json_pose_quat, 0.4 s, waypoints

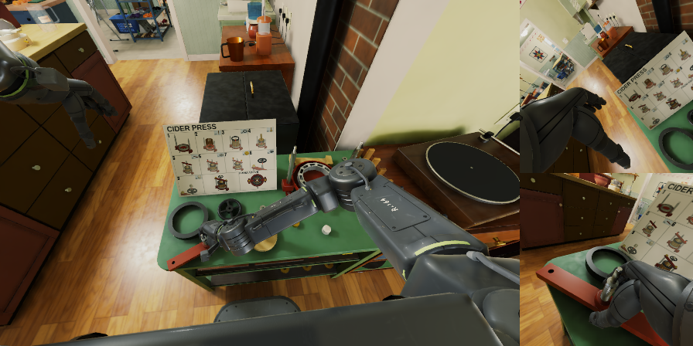R 340 143 40, -20 35 -92, 89 46 -2, 49, tips 12 8 104, 17 69 105, 3 69 105, -11 70 102, -23 72 92. L 463 276 412, 0 0 -100, -100 0 0, 81, tips 13 10 103, 18 -89 104, 3 -90 105, -11 -90 102, -24 -88 86. Base. Head -6 52. Camera 128 -6 647, 62 -6 -78, -10 -99 0
{"right": {"position": [0.340, 0.143, 0.040], "rotation": [0.177, -0.510, -0.836, -0.098], "gripper": 0.049, "thumb": [0.012, 0.008, 0.104], "index": [0.017, 0.069, 0.105], "middle": [0.003, 0.069, 0.105], "ring": [-0.011, 0.070, 0.102], "little": [-0.023, 0.072, 0.092]}, "left": {"position": [0.463, 0.276, 0.412], "rotation": [0.001, 0.707, -0.707, 0.000], "gripper": 0.081, "thumb": [0.013, 0.010, 0.103], "index": [0.018, -0.089, 0.104], "middle": [0.003, -0.090, 0.105], "ring": [-0.011, -0.090, 0.102], "little": [-0.024, -0.088, 0.086]}, "base": [0.000, 0.000, 0.000], "head": [-0.101, 0.900]}

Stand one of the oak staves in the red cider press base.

{"right": {"position": [0.339, 0.143, 0.174], "rotation": [0.178, -0.510, -0.836, -0.098], "gripper": 0.048, "thumb": [0.013, 0.008, 0.104], "middle": [0.003, 0.070, 0.105]}, "left": {"position": [0.463, 0.276, 0.518], "rotation": [0.001, 0.707, -0.707, -0.001]}}
